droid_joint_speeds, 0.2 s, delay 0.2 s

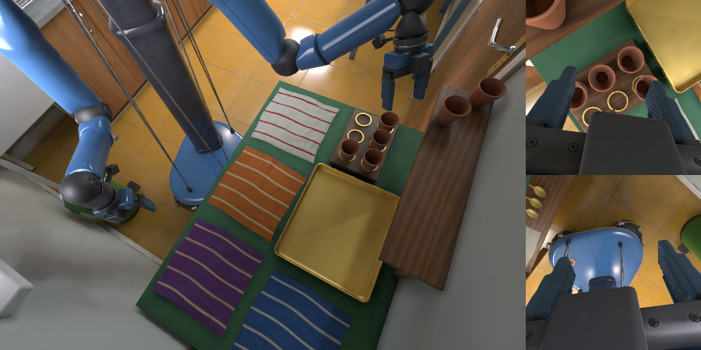R joints -7 2 113 0 -115 7, 428 -170 81, 0 0 -100, 0 -100 0, 94. L joints 62 29 103 27 -113 -43, 411 638 258, 50 3 -87, 7 -100 0, 79. Torso joints 681. Base. Camera 727 216 796, -38 3 -92, 27 96 -8

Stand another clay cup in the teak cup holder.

[0.00, 0.00, 0.00, 0.00, 0.00, 0.00, 0.00, 0.00, 0.53, -0.61, -0.07, 0.01, -0.10, 0.15, 0.000, 0.000, 0.000, 0.00]
